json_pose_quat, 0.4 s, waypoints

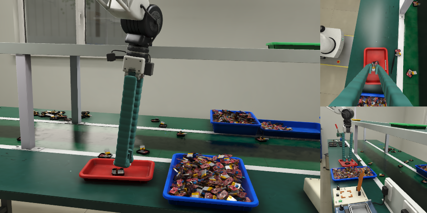R 627 -168 814, -1 12 -99, 100 -1 -1, 16. Camera -214 -412 1136, 97 16 -18, 16 -99 3
{"arm": {"position": [0.627, -0.168, 0.814], "rotation": [0.044, -0.709, -0.703, -0.040], "gripper": 0.016}}

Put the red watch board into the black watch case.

{"arm": {"position": [0.627, -0.168, 0.809], "rotation": [0.028, -0.706, -0.707, -0.029], "gripper": 0.011}}
